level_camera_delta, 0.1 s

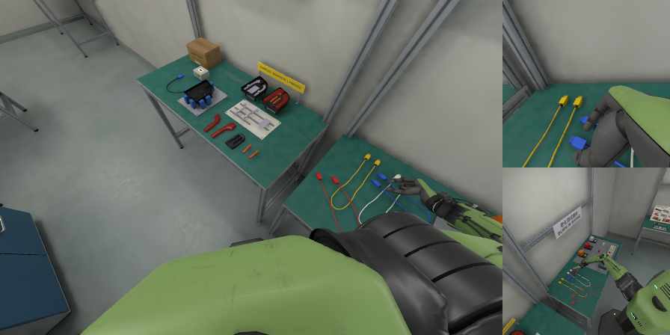R 591 653 282, -58 71 41, 65 10 75, 18, tips 15 24 124, 15 70 125, 6 44 74, -10 40 66. Base. Camera 707, 0 87 49, 100 0 0

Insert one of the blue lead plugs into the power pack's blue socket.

R513516497504510500501t500500500i499500500m500500500r500500500 B500500500
